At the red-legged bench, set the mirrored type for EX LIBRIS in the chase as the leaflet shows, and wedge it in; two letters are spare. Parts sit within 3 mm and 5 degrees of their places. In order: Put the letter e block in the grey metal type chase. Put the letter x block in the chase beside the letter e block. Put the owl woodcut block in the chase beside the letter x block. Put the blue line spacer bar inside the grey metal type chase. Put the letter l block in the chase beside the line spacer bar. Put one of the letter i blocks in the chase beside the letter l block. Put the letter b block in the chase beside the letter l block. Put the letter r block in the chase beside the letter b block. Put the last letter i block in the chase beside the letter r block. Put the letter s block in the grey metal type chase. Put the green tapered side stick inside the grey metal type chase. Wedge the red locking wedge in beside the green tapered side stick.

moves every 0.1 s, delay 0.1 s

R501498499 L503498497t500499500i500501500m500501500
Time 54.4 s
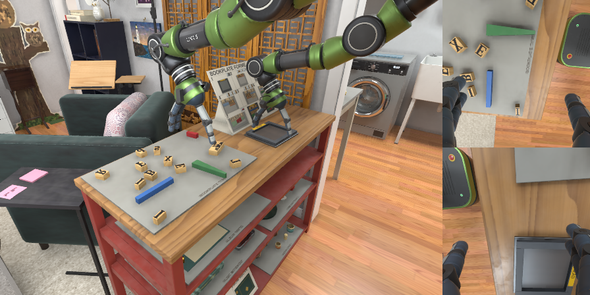C529 R546607486500600500420500560126t500425646i512574647m488574647e597521447 L477582424500600500580499440126t500575645i512426647m488426647e522495378

R498497504502501503500 Lt500491500i500509500m500509500
R493494512506501508500 Lt500488500i500512500m500512500e500498500
R494493521510503513500 Lt500489500i500511500m500511500
R500492526514504516500 Lt500489500i500511500m500511500
R513491526516506518500 Lt500489500i500511500m500511500
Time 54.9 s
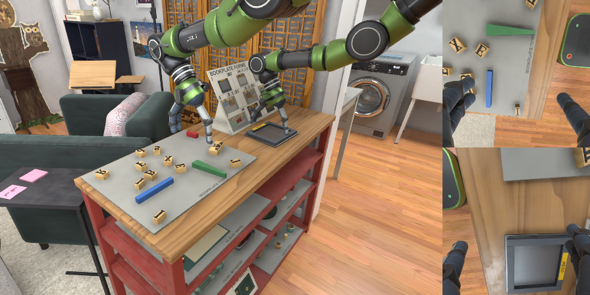C529 R543605491491599506422489562126t500425646i512574647m488574647e600523446 L477582424501600500580499440107t500563646i512439647m488439647e522494378

R526488523517507519500 Lt500489500i500511500m500511500
R540483516517508519500 Lt500489500i500511500m500511500
R553477509518509519500 Lt500489500i500511500m500511500
R564471497517510517500 Lt500489500i500511500m500511500
R572465487517510515500 Lt500489500i500511500m500511500
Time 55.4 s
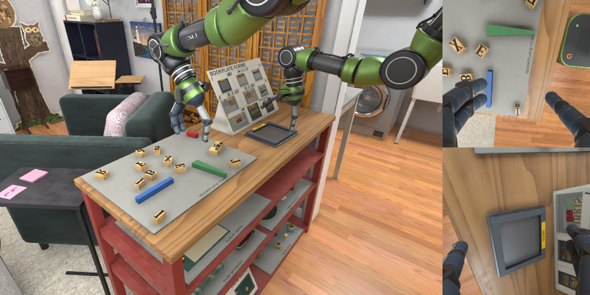C529 R556599500468590531436455563126t500425646i512574647m488574647e622539434 L477582424501600500580499440074t500546646i512455647m488455647e521493379

R576462476514510512500 Lt500489500i500511500m500511500
R576461468512510510500 Lt500496499i500503499m500503499
R571465463509509507500 Lt500487497i500510498m500510498
R564471461506508504500 Lt500497500i500502500m500502500
R553483463502507500500 Lt500489498i500509499m500509499
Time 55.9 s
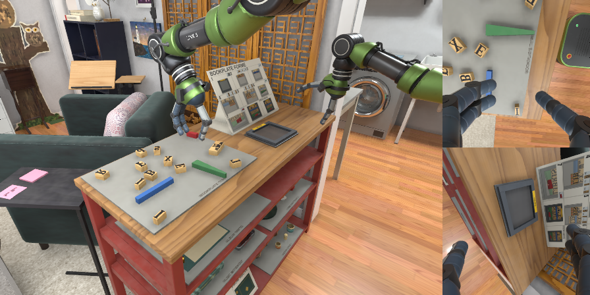C529 R586584490460577550453436561126t500425646i512574647m488574647e649548408 L477582423501600500580499440047t500532644i512468646m488468646e521493379

R542496466497505498500 Lt500503501i500499501m500499501
R528503475496503497500
R516504485
hold
hold
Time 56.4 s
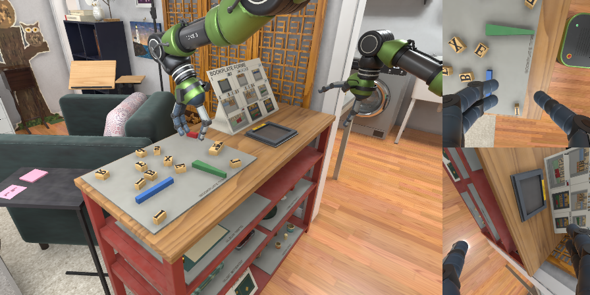C529 R599583480464578551455438564126t500425646i512574647m488574647e660546393 L477582423501600500580499440047t500533645i512468647m488468647e521493379

R501500499
hold
hold
hold
hold
R501499498
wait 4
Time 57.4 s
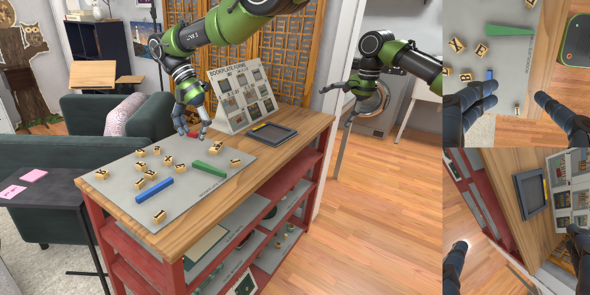C529 R600583479465579551455438565126t500425646i512574647m488574647e660546392 L477582423501600500580499440048t500533645i512468647m488468647e521493379

B501501496
B505502487
B509503476
B513505465
B516507455
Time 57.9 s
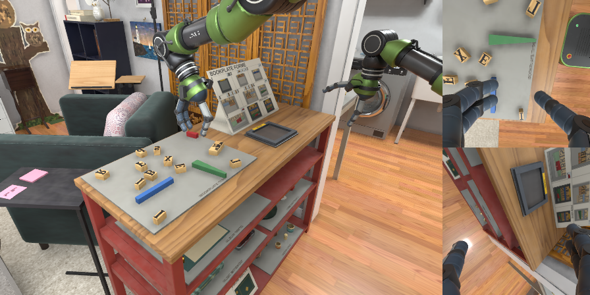C529 R604583481467578553459438567126t500425646i512574647m488574647e659546392 L479581432500600500577500436048t500533645i512468647m488468647e520493383

B519508446
B522508439
B525509433
B527510427
R501500500 B528510423
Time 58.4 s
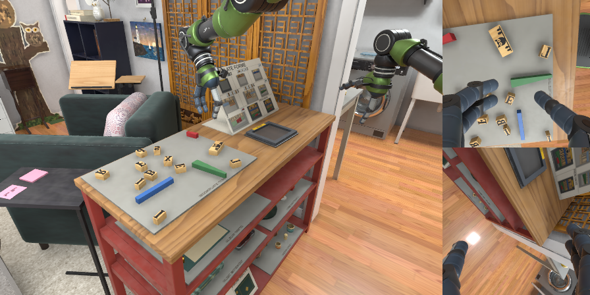C529 R622583488480579558475438574126t500425646i512574647m488574647e656546389 L489582468500600500560499420048t500533645i512468647m488468647e518493410

B528510422
B528510422
B528510423
B527510425
B525510430
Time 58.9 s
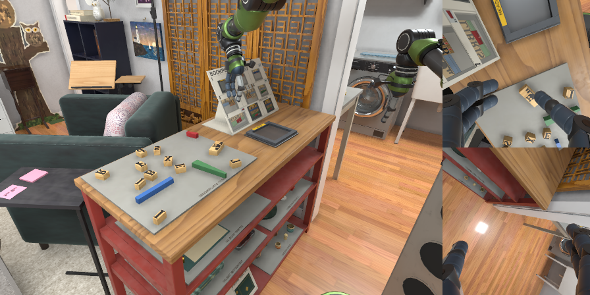C529 R647583492498579562497438579126t500425646i512574647m488574647e651546386 L514582512500600499534499406048t500533645i512468647m488468647e525493447

B523509436
B521508443
B518507451
B514505461
B510504471
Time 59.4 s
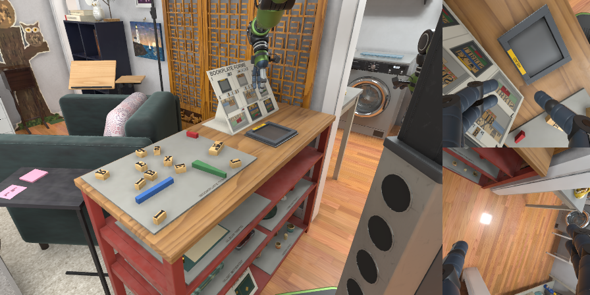C529 R666583489511579561515438577126t500425646i512574647m488574647e646546385 L540582538500600499513499401048t500533645i512468647m488468647e538493473

B506503482
hold
hold
hold
hold
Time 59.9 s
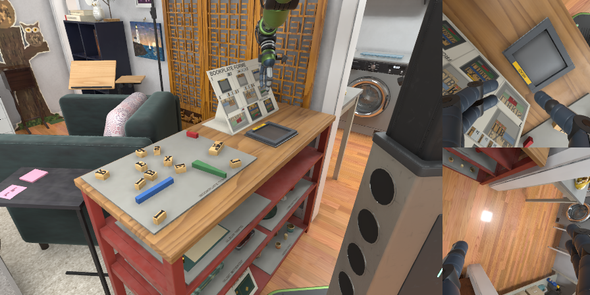C529 R669583488514579560518438576126t500425646i512574647m488574647e645546385 L546582542500600499508499400048t500533645i512468647m488468647e542493479

hold
hold
hold
hold
hold
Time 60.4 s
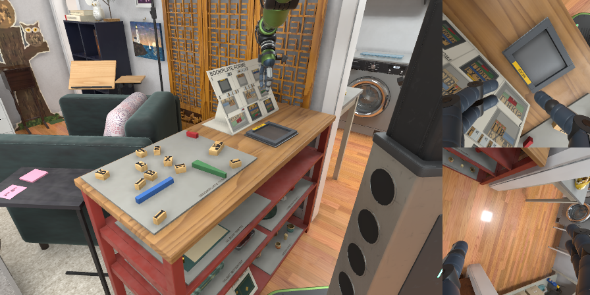C529 R669583488514579560518438577126t500425646i512574647m488574647e645546385 L546582542500600499508499400048t500533645i512468647m488468647e542493479

L496504496501504500500
L492512495503510500500e498517491
L484522493505518499500e496534484
L477531490506525499500e494546474
L466537482506533498500
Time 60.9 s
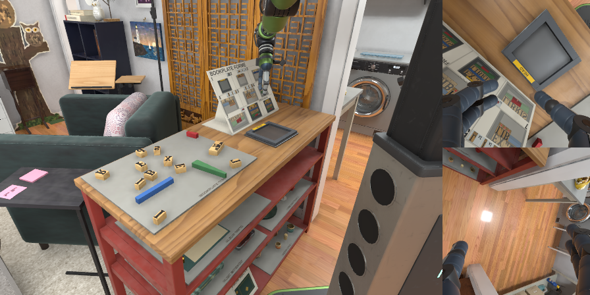C529 R669583488514579560518438577126t500425646i512574647m488574647e645546385 L543586541501600503496503400048t500533645i512468647m488468647e542498477

L458540473505538498500
L451535460503539499500
L449528451501538500500
L448520443499533502500
L450513438498528503500
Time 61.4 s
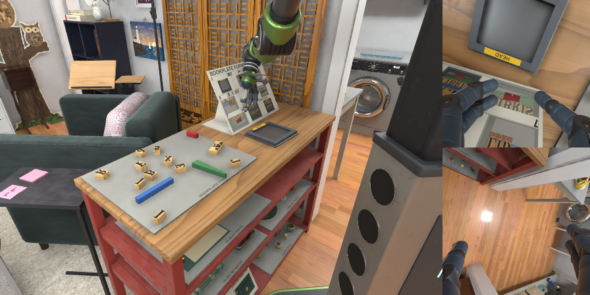C529 R669583488514579560518438577126t500425646i512574647m488574647e645546385 L525601528506600506447508416048t500533645i512468647m488468647e537523458

L451508435497523504500
L453505434497519504500
L453504434497517504500
L454504434498515504500
L453505434498514503500
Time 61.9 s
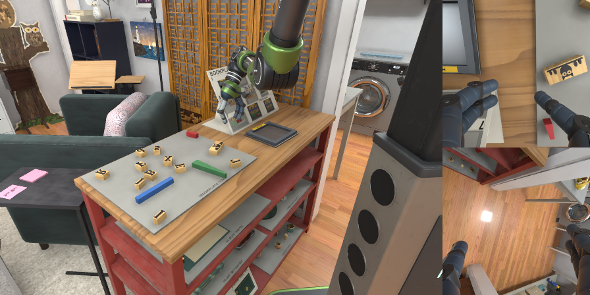C529 R669583488514579560518438576126t500425646i512574647m488574647e645546386 L506604502503600501424503436048t500533645i512468647m488468647e533540430

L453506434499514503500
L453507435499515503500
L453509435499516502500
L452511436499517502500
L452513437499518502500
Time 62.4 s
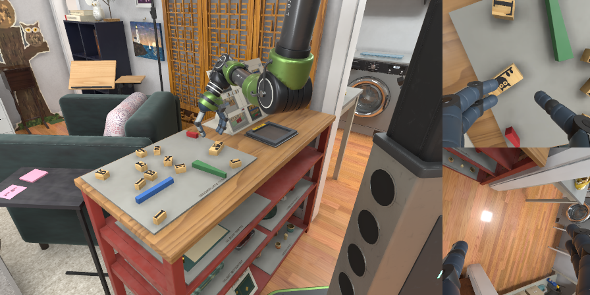C529 R669583488514579560518438576126t500425646i512574647m488574647e645546386 L486607475501600500412500453048t500533645i512468647m488468647e535547406

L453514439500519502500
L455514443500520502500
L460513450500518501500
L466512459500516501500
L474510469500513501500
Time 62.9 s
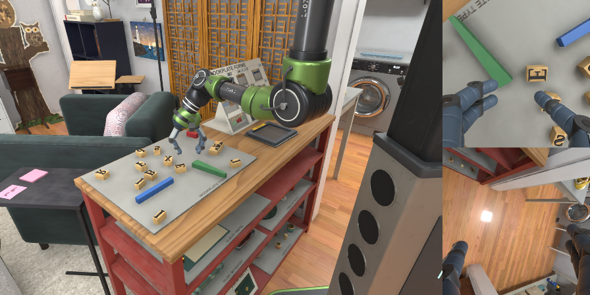C529 R669583488514579560518438576126t500425646i512574647m488574647e645546386 L468613452500600499402500478048t500533645i512468647m488468647e541548392

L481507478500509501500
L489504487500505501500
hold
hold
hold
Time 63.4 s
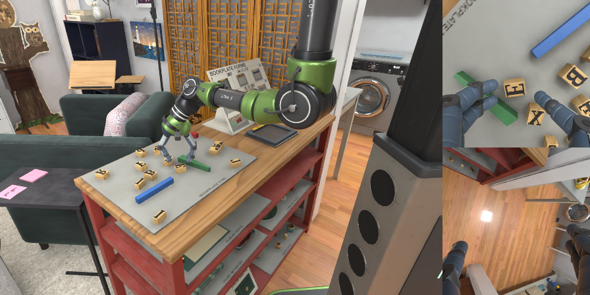C529 R669583488514579560518438576126t500425646i512574647m488574647e645546386 L462615445499600499401499488048t500533645i512468647m488468647e543548390

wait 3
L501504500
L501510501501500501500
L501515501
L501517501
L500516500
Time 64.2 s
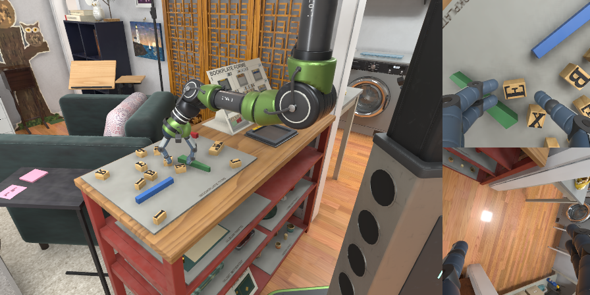C529 R669583488514579560518438576126t500425646i512574647m488574647e645546386 L462618445498600499401498488048t500533645i512468647m488468647e543548390

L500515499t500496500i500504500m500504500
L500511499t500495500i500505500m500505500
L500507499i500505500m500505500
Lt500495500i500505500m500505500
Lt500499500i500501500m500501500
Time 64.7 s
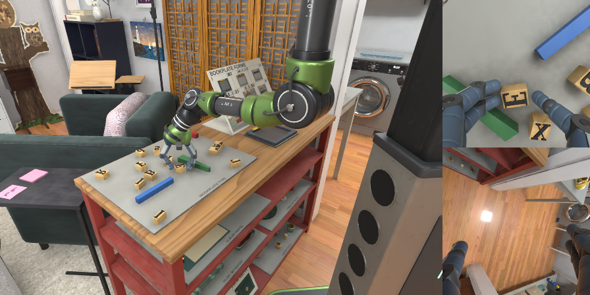C529 R669583488514579560518438576126t500425646i512574647m488574647e645546386 L462624445498600500401498488040t500529645i512472647m488472647e542548391

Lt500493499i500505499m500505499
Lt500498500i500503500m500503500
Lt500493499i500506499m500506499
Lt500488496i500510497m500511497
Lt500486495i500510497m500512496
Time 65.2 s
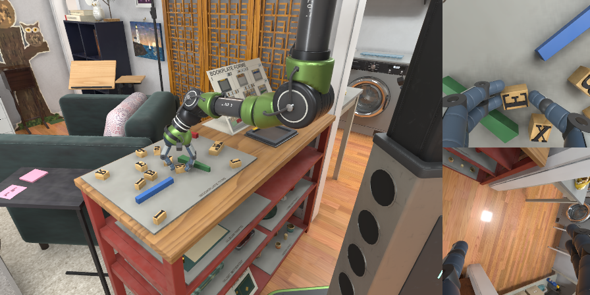C529 R669583488514579560518438576126t500425646i512574647m488574647e645546386 L462624445498600500401498488031t500524645i512477646m488475647e542548391

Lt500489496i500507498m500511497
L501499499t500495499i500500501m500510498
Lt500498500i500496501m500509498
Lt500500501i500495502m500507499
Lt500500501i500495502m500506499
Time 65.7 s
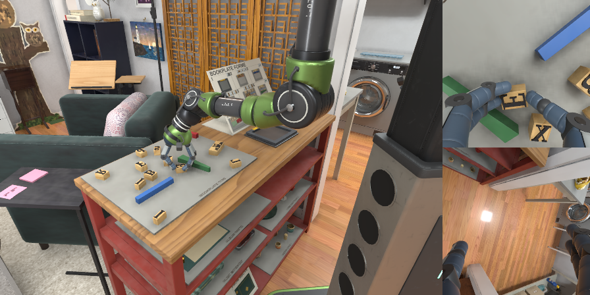C529 R669583488514579560518438576126t500425646i512574647m488574647e645546386 L462624445498600500401498488025t500521644i512485645m488474647e542548391

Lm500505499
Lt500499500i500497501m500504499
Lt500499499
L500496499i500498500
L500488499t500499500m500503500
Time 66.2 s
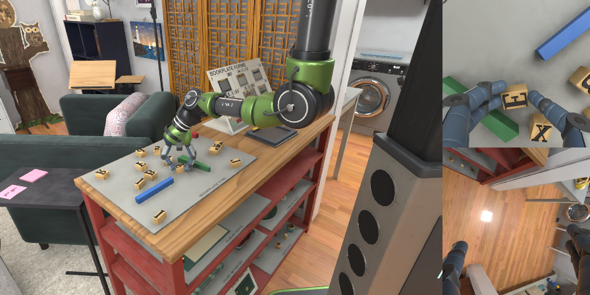C529 R669583488514579560518438576126t500425646i512574647m488574647e645546386 L462624445498600500401498488030t500524646i512479646m488475647e542548391

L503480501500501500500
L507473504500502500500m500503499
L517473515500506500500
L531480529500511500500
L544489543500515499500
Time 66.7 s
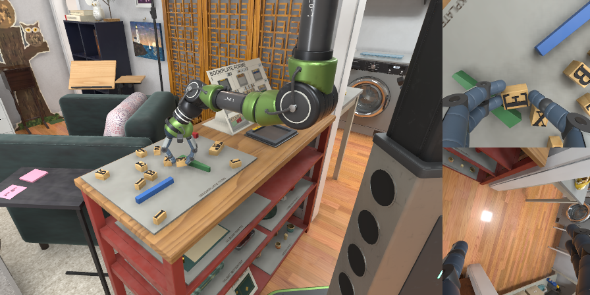C529 R669583488514579560518438576126t500425646i512574647m488574647e645546386 L464617447498600500400498491031t500525646i512478646m488476647e544548390

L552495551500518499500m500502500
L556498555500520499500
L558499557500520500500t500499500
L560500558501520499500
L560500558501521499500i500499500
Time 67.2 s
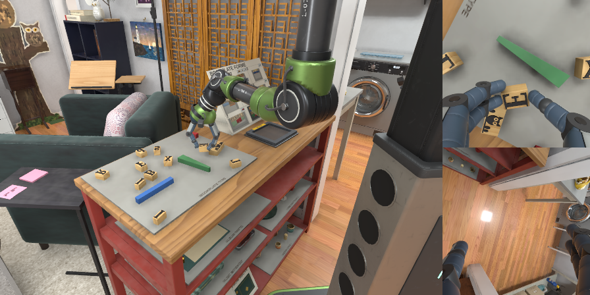C529 R669583488514579560518438576126t500425646i512574647m488574647e645546386 L484614467498600499401498515031t500525646i512478646m488475647e542548389

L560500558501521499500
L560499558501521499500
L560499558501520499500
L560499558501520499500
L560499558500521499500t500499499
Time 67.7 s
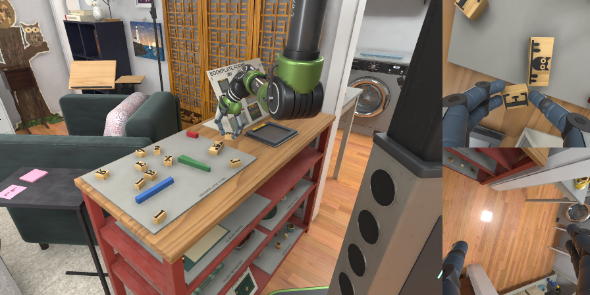C529 R669583488514579560518438577126t500425646i512574647m488574647e645546386 L507614492498600500410498543032t500525646i512477646m488475647e538548399

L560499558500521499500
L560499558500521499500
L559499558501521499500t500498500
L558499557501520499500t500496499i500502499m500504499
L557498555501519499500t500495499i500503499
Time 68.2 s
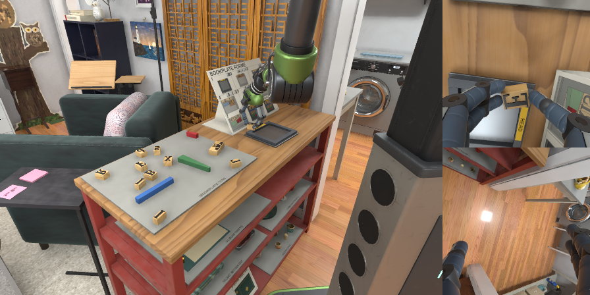C529 R669583488514579560518438577126t500425646i512574647m488574647e645546386 L531614516498600500426498567032t500525645i512477646m488475647e541544419

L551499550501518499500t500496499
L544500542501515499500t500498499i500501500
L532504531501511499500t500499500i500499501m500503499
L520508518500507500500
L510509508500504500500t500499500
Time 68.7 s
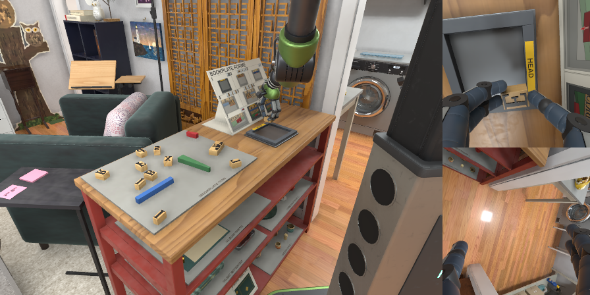C529 R669583488514579560518438577126t500425646i512574647m488574647e645546386 L551615536499600501444498583030t500524645i512479646m488475647e547536439

hold
hold
Lt500499500m500502500
Li500499500
hold
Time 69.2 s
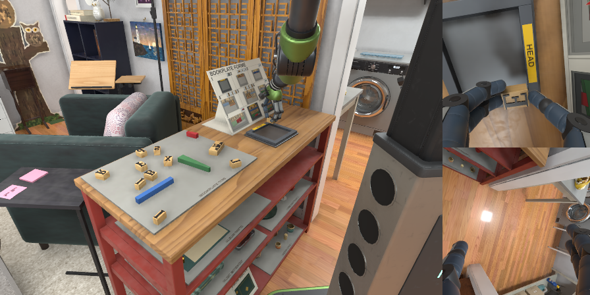C529 R669583488514579560518438576126t500425646i512574647m488574647e645546386 L554617539499600501447498585031t500525646i512478647m488475647e549534442

hold
hold
L499499499
L498499499
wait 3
L501505500
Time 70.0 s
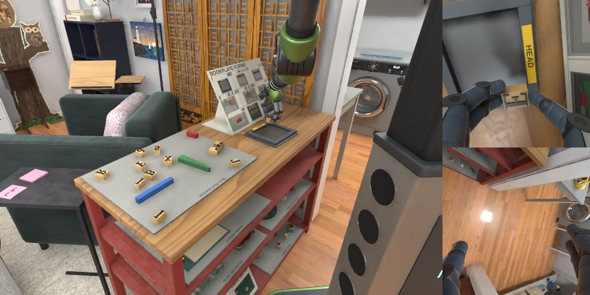C529 R669583488514579560518438576126t500425646i512574647m488574647e645546386 L553617539499600501447498584031t500525646i512477647m488475647e548534442

L501510500
L502514500
L501514501
L501512502
L501508503t500499500m500501500
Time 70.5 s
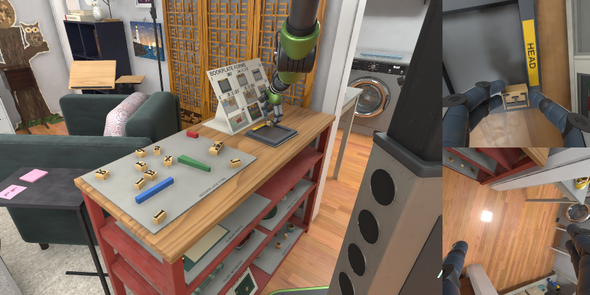C529 R669583488514579560518438577126t500425646i512574647m488574647e645546386 L554622539499600501447499584031t500525646i512477647m488475647e549532445

L501504503t500499500
L500503501t500501500i500499500m500499500
Lt500502500i500497500m500498500
Lt500504500i500496500m500496500
Lt500505500i500495500m500495500
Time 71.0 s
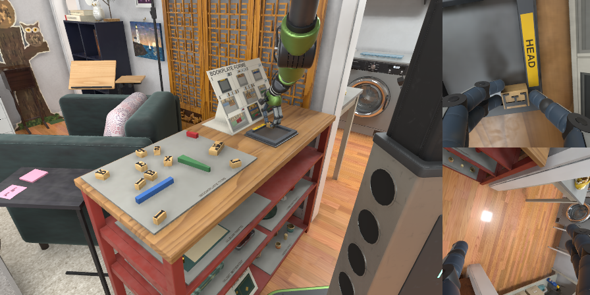C529 R669583488514579560518438576126t500425646i512574647m488574647e645546386 L554624540499600501446498584034t500526646i512476647m488474647e550530448

Li500495500
Li500497500m500498500
hold
L500495499m500501499
L500488498
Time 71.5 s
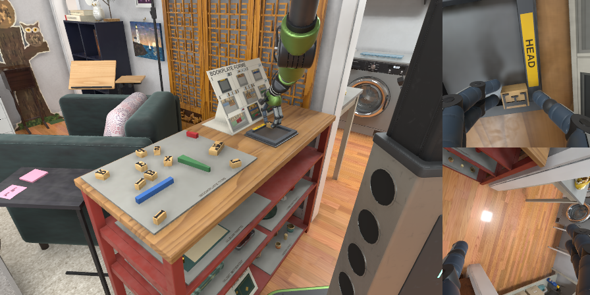C529 R669583488514579560518438577126t500425646i512574647m488574647e645546386 L554624540499600501447498584043t500531646i512471647m488470647e550530449

L496482496501498500500t500503500i500497500m500498500
L489478491500493500500m500497500
L476481481500484500500
L461487470500472500500
L448493461500463500500
